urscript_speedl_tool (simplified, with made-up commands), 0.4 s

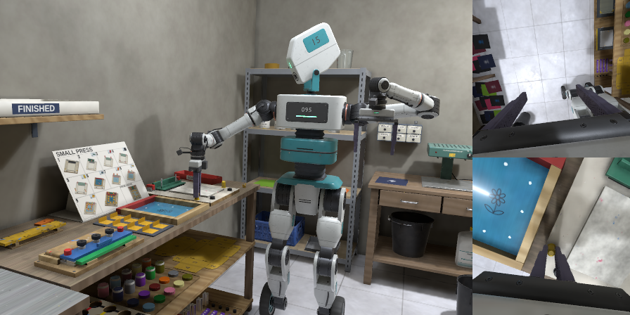R -170 452 1760, 0 100 0, 16 0 99, 19. L 558 197 1548, 0 100 0, -92 0 38, 128. Base. Camera 1275, 0 15 99, 100 -3 0

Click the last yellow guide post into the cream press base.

right: speedl(in_tool([0.000, 0.001, -0.008, 0.01, 0.01, 0.00]), a=5)
right: rq_move(192)
left: speedl(in_tool([0.000, 0.000, 0.000, 0.00, 0.00, 0.00]), a=5)
left: rq_move(0)
set_base([0.000, 0.000, 0.000])
